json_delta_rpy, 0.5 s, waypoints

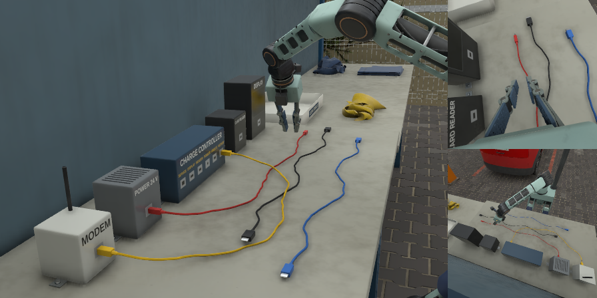R 594 -335 943, 0 -50 -87, -100 -2 1, 24. Base. Camera 214 1104 1345, 37 -88 -31, -92 -38 -4

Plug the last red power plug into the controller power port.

{"arm": {"position": {"x": -0.3, "y": -0.1, "z": 0.3}}, "base": {"forward": -11.0, "left": -82.6, "turn_left": 0.0}}
